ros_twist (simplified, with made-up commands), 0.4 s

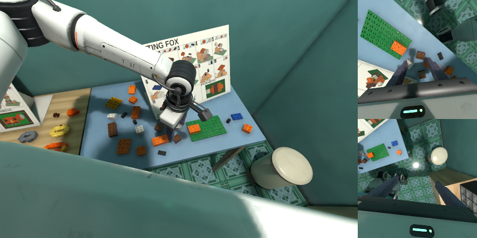R 374 -384 358, 0 0 -100, 0 -100 0, 128. L 377 75 59, 3 6 -100, -94 33 -1, 68. Head 12 57. Camera 139 15 513, 53 11 -84, 21 -98 0

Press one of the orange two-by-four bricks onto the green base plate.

right_twist: {linear: {x: 0.000, y: 0.000, z: 0.000}, angular: {x: 0.00, y: 0.00, z: 0.00}}
right_gripper: {position: 0.128}
left_twist: {linear: {x: -0.064, y: 0.101, z: -0.011}, angular: {x: -0.10, y: 0.08, z: -1.22}}
left_gripper: {position: 0.068}
head: {pan: 0.00, tilt: 0.00}
